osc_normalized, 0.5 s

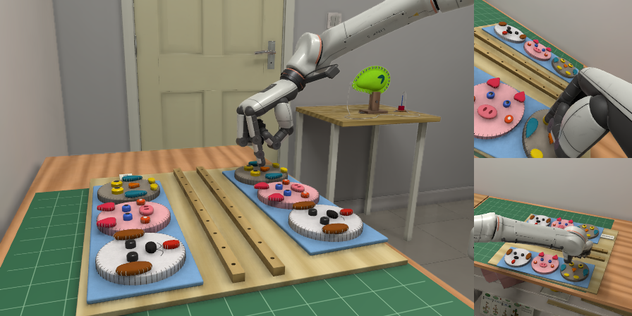R 573 -352 71, 8 13 -99, 100 3 8, 0, tips 30 63 114, 24 68 177, 9 62 105, -14 57 94, -32 55 85. Base. Camera 909 497 321, -30 -92 -26, -95 31 1

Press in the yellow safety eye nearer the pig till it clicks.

[0.025, -0.031, -0.128, 0.000, 0.000, 0.000, 1.00, 0.000, 0.000, 0.000, 0.000, 0.000, 0.000, 0.000, 0.000, 0.000, 0.000, 0.000, 0.000, 0.000, 0.000, 0.000, 0.000, 0.000, 0.000]
